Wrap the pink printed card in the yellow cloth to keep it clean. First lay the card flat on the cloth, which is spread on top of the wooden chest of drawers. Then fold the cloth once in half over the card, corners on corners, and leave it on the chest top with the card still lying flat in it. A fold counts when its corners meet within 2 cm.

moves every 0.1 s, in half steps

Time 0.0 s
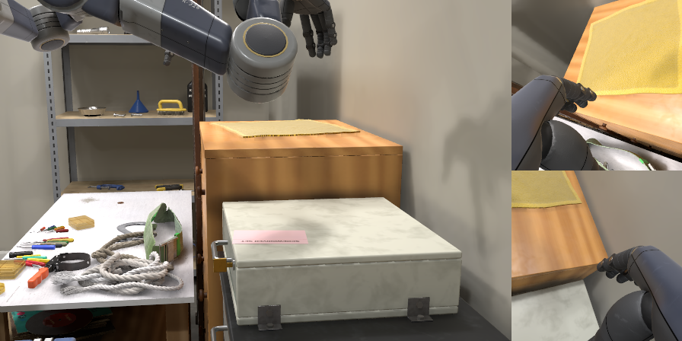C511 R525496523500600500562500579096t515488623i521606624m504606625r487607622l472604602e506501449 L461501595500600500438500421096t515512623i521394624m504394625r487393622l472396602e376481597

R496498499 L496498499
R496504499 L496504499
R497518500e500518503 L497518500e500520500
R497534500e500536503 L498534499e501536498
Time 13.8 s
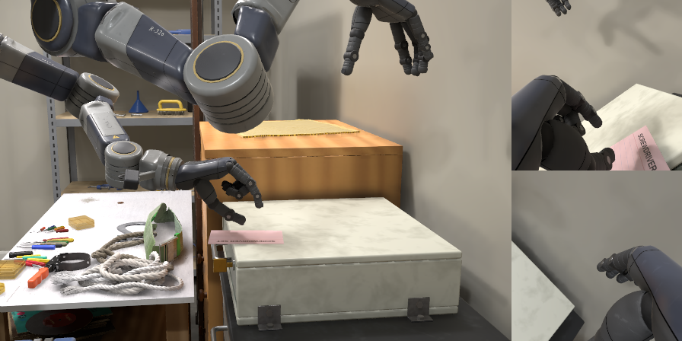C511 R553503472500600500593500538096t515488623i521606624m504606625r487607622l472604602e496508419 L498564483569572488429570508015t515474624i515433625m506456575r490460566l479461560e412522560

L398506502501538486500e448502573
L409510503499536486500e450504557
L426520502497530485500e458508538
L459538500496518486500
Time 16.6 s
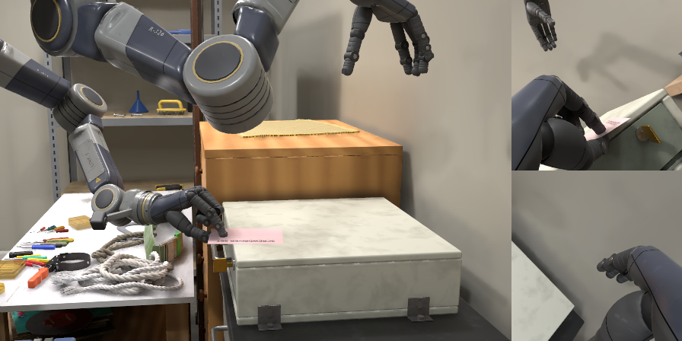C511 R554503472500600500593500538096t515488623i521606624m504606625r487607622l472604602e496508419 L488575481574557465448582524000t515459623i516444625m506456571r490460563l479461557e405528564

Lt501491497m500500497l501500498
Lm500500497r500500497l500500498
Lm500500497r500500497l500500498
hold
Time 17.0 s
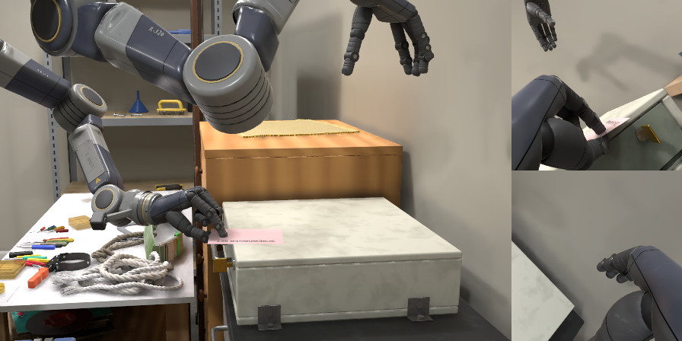C511 R554503472500600500593500538096t515488623i521606624m504606625r487607622l472604602e496508419 L488575481574557465448582524000t515459623i516444625m506456567r491460559l479460554e405528564

L497494500m500500497r500499498l500499498
L497486500
L497470500m500500497r499499498l500499498
L496452499e505476519
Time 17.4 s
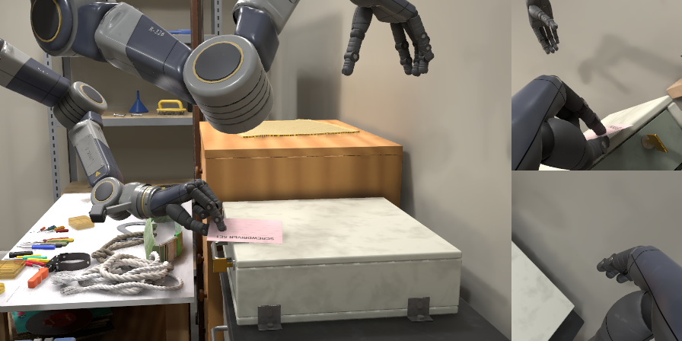C511 R554504472500600500593500538096t515488623i521606624m504606625r487607622l472604602e496508419 L488571481574557465448582524000t515459623i516446624m507456564r490459557l479459552e404527566

L494432498e505468525
L494418498m500499499r500498499l500499499e503464528
L493406499e503460528
L491402498e504454527
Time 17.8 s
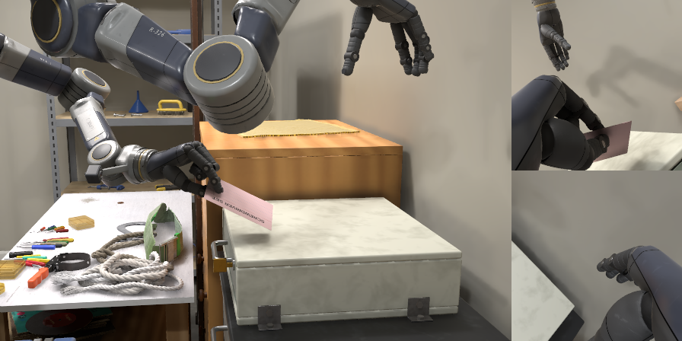C511 R554504472500600500593500538096t515488623i521606624m504606625r487607622l472604602e496508419 L487555481574558465448582524000t515458623i517447624m507455563r490458556l478458551e405519572

L491400498e508450522
L490402500e511442522
L492406504e510438519
L495412512500496500500e507438516
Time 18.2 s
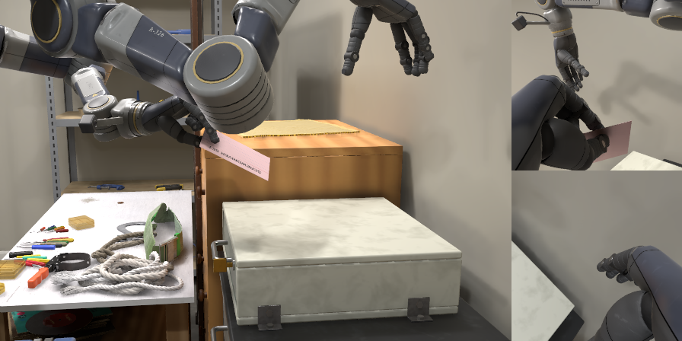C511 R554504472500600500593500538096t515488623i521606624m504606625r487607622l472604602e496508419 L486531482574558466448582524000t515458623i517447624m507455563r490457556l478458551e407506577

L498434534500486500500e498450519
L503456559500476500500
L508472579500468500500
L510484591500462500500e481490520
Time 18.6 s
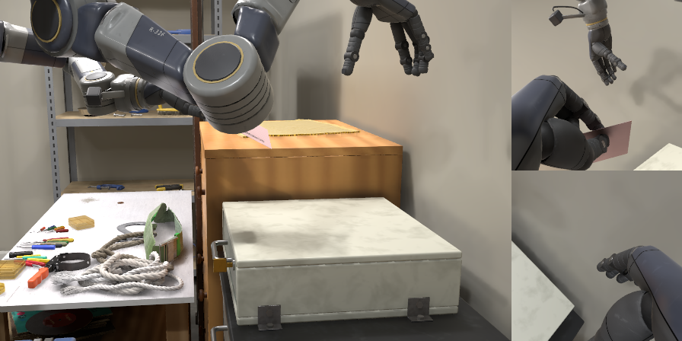C511 R554503472500600500593500538096t515488623i521606624m504606625r487607622l472604602e496508419 L488522497579558481443581513000t515458623i517447624m507455563r490457556l478458551e404499581

L512490595502462501500e483486517
L512488595502462501500e483494514
L512486595500462500500e484496513
L511488594500462500500e488498508
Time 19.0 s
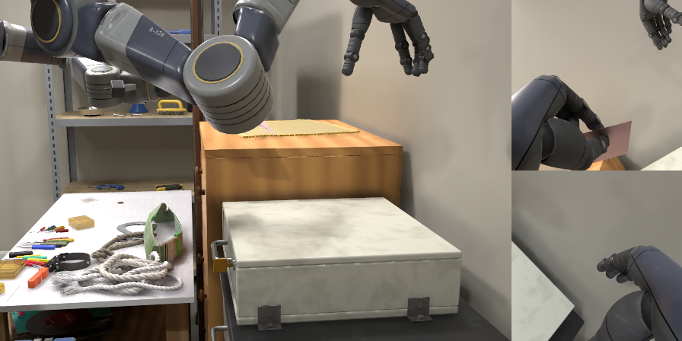C511 R554504472500600500593500538096t515488623i521606624m504606625r487607622l472604602e496508419 L491520519581559504441581497000t515458623i517447624m507455563r490457556l478458551e400497585

L514488594500462500500e490496510
L514488594502462501500e493498505
L514488597502462501500e495498503
L514488597500462500500e497500500
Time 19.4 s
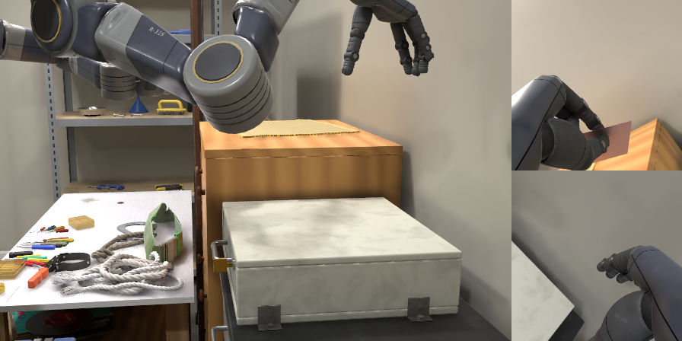C511 R554503472500600500593500538096t515488623i521606624m504606625r487607622l472604602e496508419 L495518541576559527444580480000t515458623i517447624m507455563r490457556l478458551e398496587

L514488594500462500500e500500500
L514488594500462500500e505498497
L515488595500460500500t502491497e509496495
L515486595500462500500e512496492
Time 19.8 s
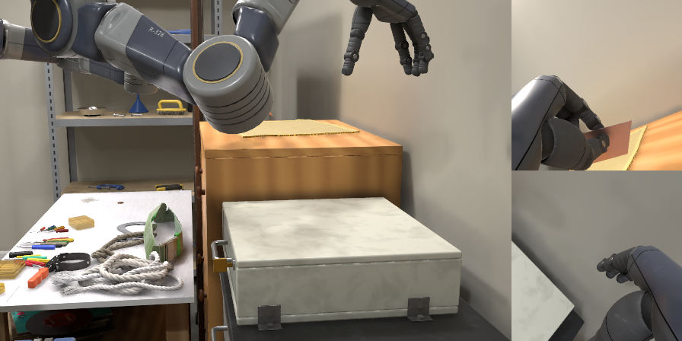C511 R554504472500600500593500538096t515488623i521606624m504606625r487607622l472604602e496508419 L498516564564560548452580464000t516458623i517447624m507455563r490457556l478458551e398496587

L515486595500462500500e513498490
L514488594500462500500e515500489
L511492587500468500500e513498490
L512496580500472500500e513496490
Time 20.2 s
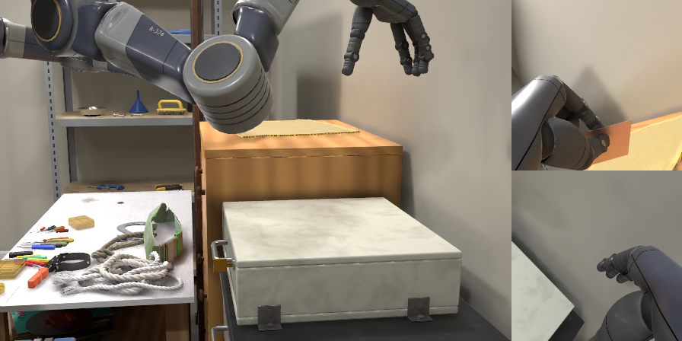C511 R554504472500600500593500538096t515488623i521606624m504606625r487607622l472604602e496508419 L501514584549560563463580453000t516458623i517447624m507455563r490457556l478458551e401495585

L510502570500478500500
L508506563500484500500
L506510559499486502500
L507510558499488502500
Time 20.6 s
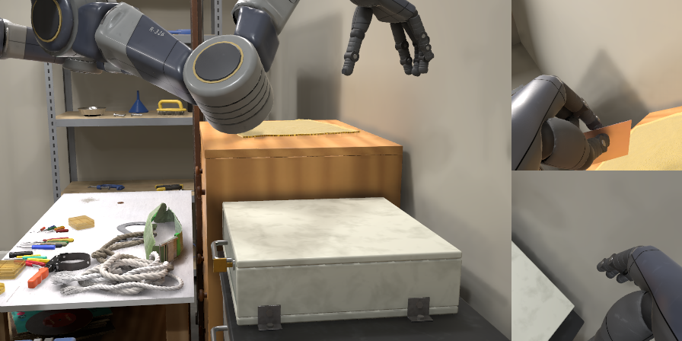C511 R554503472500600500593500538096t515488623i521606624m504606625r487607622l472604602e496508419 L504516599540562568468579447000t516458623i517447624m507455563r490457556l478458551e403496583

L507510558500488500500
L507508558500486500500e516498487
L507510558500486500500
L507508558498488499500
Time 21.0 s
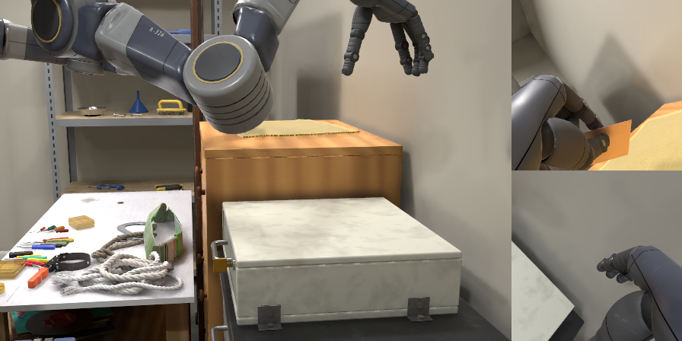C511 R554504472500600500593500538096t515488623i521606624m504606625r487607622l472604602e496508419 L506518612533562572474579444000t516458623i517447624m507455563r490457556l478458551e405497581

L506510559498488499500
L506510559500488500500
L506510556499488502500
L505508551497488500500
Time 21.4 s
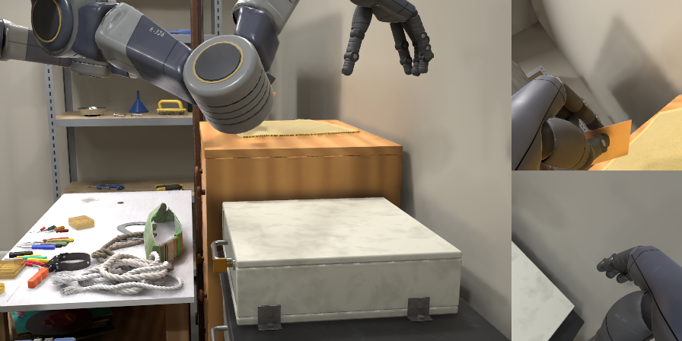C511 R554503472500600500593500538096t515488623i521606624m504606625r487607622l472604602e496508419 L508521625525563573479578441000t516458623i517447624m507455563r490457556l478458551e409498577

L502506538498490499500
L501502524
hold
hold
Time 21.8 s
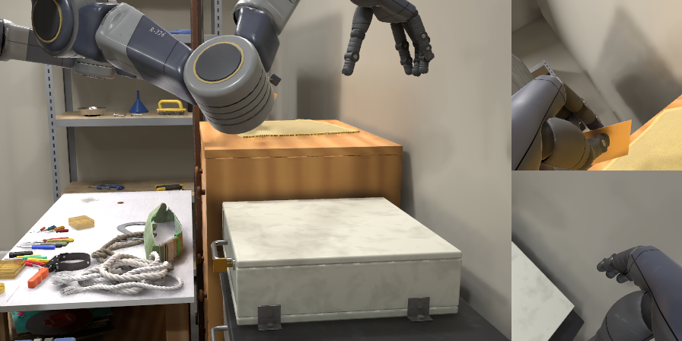C511 R554504472500600500593500538096t515488623i521606624m504606625r487607622l472604602e496508419 L509522630523563574481577440000t516458623i517447624m507455563r490457556l478458551e412499573

L494498501
hold
L496498499500498500500
hold
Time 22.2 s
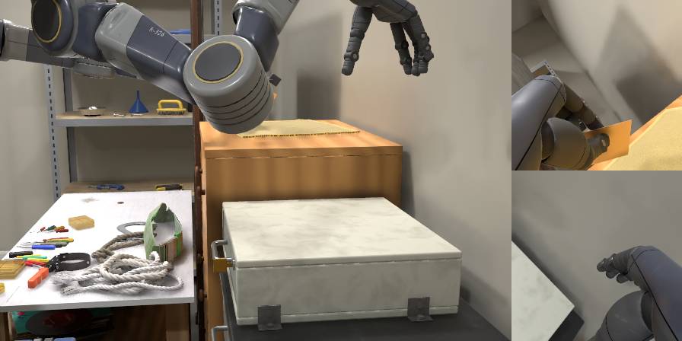C511 R554503472500600500593500538096t515488623i521606624m504606625r487607622l472604602e496508419 L508522630523563574481577440000t516458623i517447624m507455563r490457556l478458551e413499573

L495502496t501495499i501506498
L494508495t501497499i501504498
L492518491t501499499i500503499
L491526485t501500500i500502500m500500501r500500501l501501501
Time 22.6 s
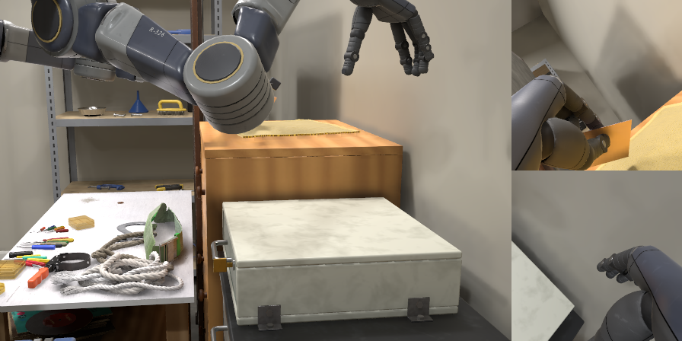C511 R554503472500600500593500538096t515488623i521606624m504606625r487607622l472604602e496508419 L508525629523563574481578440000t516459623i517446624m507455563r490457556l478458551e413500572

L491530482i500501500m500501502r500500502l501501502
L491530482m500501503r500501503
L491530482t500499500m500501503l500501502e501510493
L490530481i500501500m500500503r500501502l500501502e504510493
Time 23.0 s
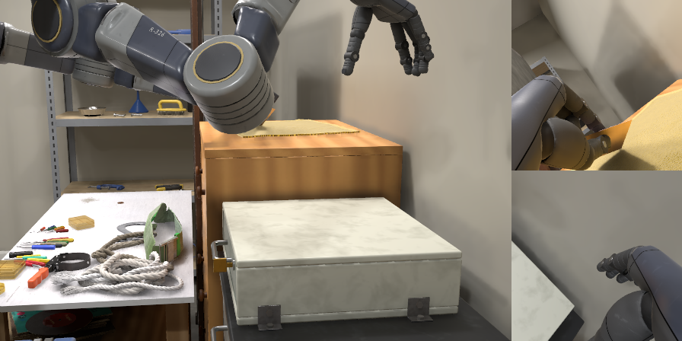C511 R554503472500600500593500538096t515488623i521606624m504606625r487607622l472604602e496508419 L507532625523563574481578440000t516460624i516446625m507456566r490458559l479459553e412503572

L491530480r500500502l500501502e503516490
L491532482t500499500m500500502e503516490
L491528485r500500502l501500501
L493520489
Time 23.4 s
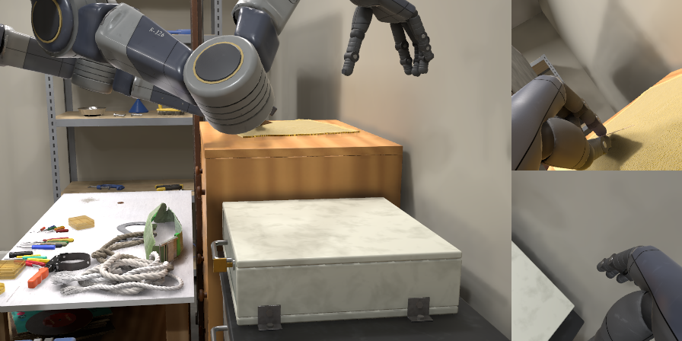C511 R554504472500600500593500538096t515488623i521606624m504606625r487607622l472604602e496508419 L506539621523563574481578440000t516460624i516446625m507456569r490459561l479460555e412506571

L495512493m500500501l500500501
hold
hold
hold
L496502502
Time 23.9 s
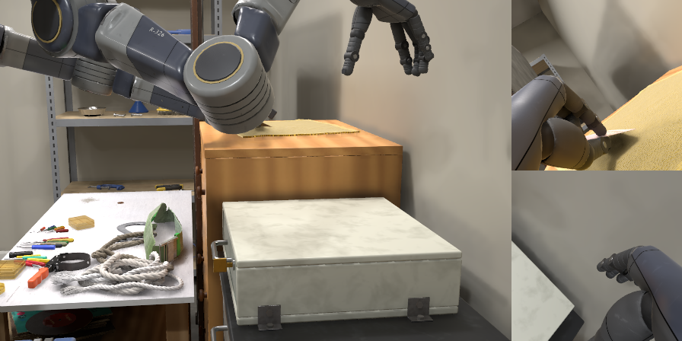C511 R554503472500600500593500538096t515488623i521606624m504606625r487607622l472604602e496508419 L506540621523563574481578440000t516460624i516446625m507456569r490459562l478460556e412507570

L496506502
L496508499
L496508499
L496510499
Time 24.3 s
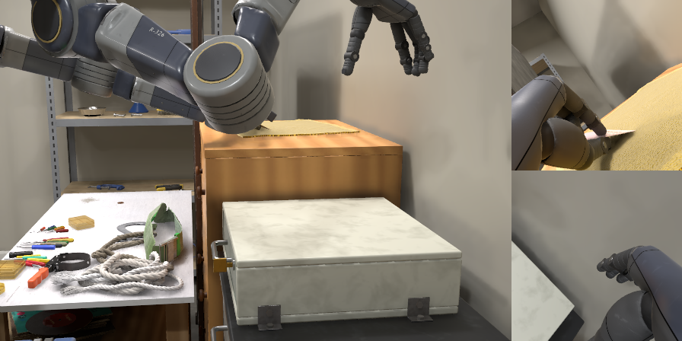C511 R554503472500600500593500538096t515488623i521606624m504606625r487607622l472604602e496508419 L506542621523563574481578440000t516461624i516445625m507456570r490459562l478460556e413508569

L496510499
L496510499
L497512500
L497516500
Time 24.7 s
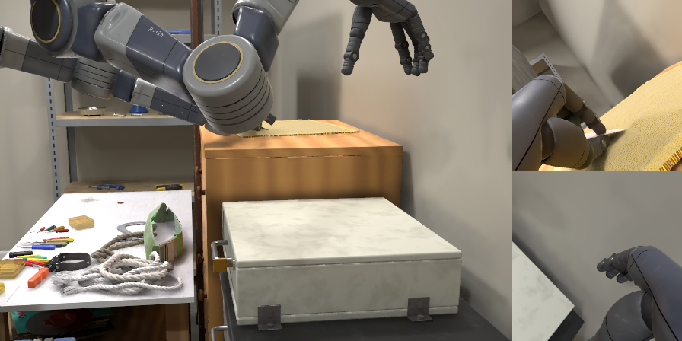C511 R553503472500600500593500538096t515488623i521606624m504606625r487607622l472604602e496508419 L506543621523563575482578440000t516458623i516444626m507456570r490459562l478460556e413509568

L496498502
hold
L497498503500500500500
hold
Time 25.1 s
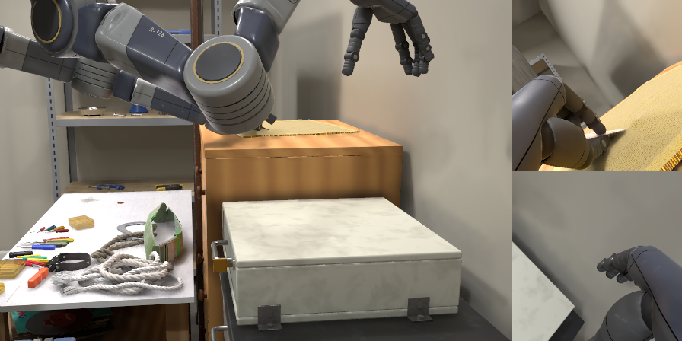C511 R554504472500600500593500538096t515488623i521606624m504606625r487607622l472604602e496508419 L506543621523563574481578440000t516459624i516444626m507456570r490459562l478460556e413509569

hold
hold
L496496499
L496492499t499500500
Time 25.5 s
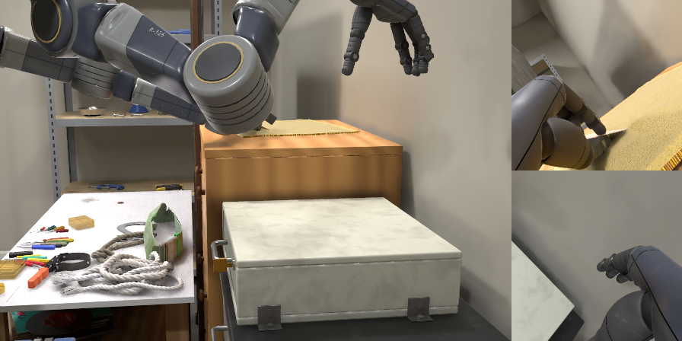C511 R554503472500600500593500538096t515488623i521606624m504606625r487607622l472604602e496508419 L506543621523563574481578440000t516459624i516444626m507456570r490459562l478460556e413509569

L494488501t499502500i500501499m500500502r500501501l501500501
L494490498t500505500i500497500m500501503r500500502l500500502
L491492485t500507500i499494500m500501504
L487494469m499500502r500500502l500500502
